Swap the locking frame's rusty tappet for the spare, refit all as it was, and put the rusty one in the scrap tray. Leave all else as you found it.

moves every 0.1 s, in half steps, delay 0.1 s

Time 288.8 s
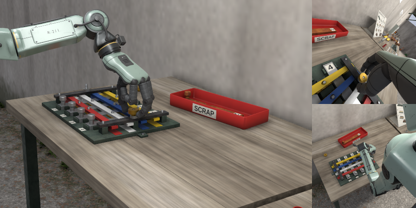C517 R486610598500600500579500439040t519526648i531586650m508586650r487549580e380560582

R501462513500494500500
R501464530500488500500
R502482553500480500500
R501502573501472502500
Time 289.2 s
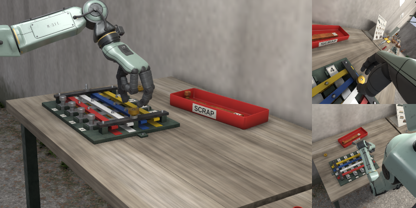C517 R486602603501600500583500444042t519526648i531586650m508587650r487549580e380559584

R500512582501468502500
R502512587500464500500
R503512589500464500500
R503512589502464499500
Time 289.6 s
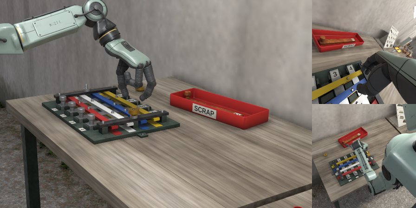C517 R487605621500600499594500467042t519526648i531586650m508587650r487549580e382558588

R501512590502464499500
R501510590502464499500
R501512590502464499500
R501512590502464499500
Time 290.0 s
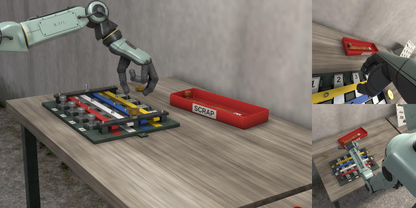C517 R487607641500600499600500494042t519525648i531586650m508587650r487549580e385557593

R503512589502464499500
R503512589502464499500
R503512589502464499500
R501510590503464501500
